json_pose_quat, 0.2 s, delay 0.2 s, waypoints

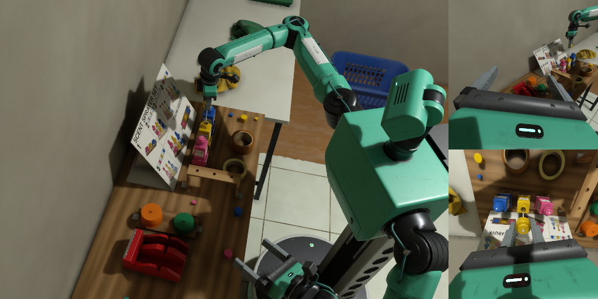R 441 -528 263, 0 0 -100, 16 99 0, 30. L 497 152 444, 52 -85 -13, -82 -44 -38, 110. Camera 766 530 1426, -23 -57 -79, -96 25 9
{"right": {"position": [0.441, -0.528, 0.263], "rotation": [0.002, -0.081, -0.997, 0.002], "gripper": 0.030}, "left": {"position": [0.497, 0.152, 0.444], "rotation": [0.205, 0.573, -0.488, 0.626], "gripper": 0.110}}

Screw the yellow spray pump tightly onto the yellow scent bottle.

{"right": {"position": [0.441, -0.529, 0.190], "rotation": [0.002, -0.085, -0.996, 0.001], "gripper": 0.021}, "left": {"position": [0.497, 0.153, 0.444], "rotation": [0.204, 0.574, -0.490, 0.624]}}
